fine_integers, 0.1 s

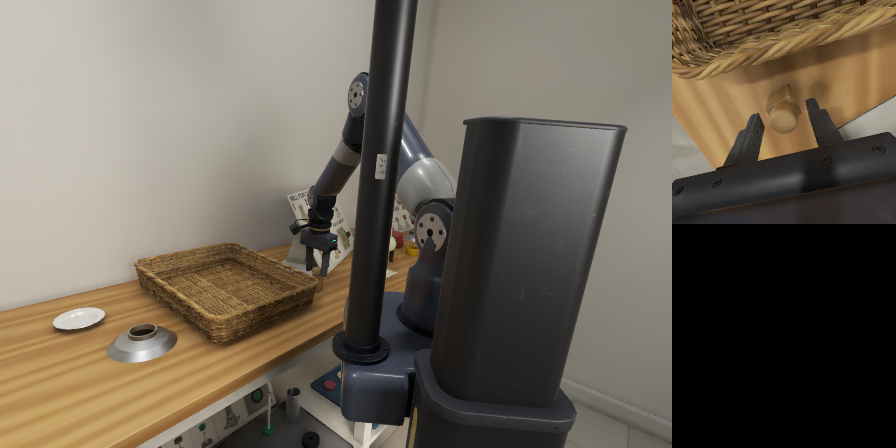R 472 266 849, 0 0 -100, 61 79 0, 50. Base. Camera -557 197 1252, 97 2 -24, 4 -100 8
47151,26591,84930,-10111,-29733,-57,5035,0,0,0

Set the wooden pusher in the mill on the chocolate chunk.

47145,26609,84940,-10112,-29731,-54,1035,-11,15,0
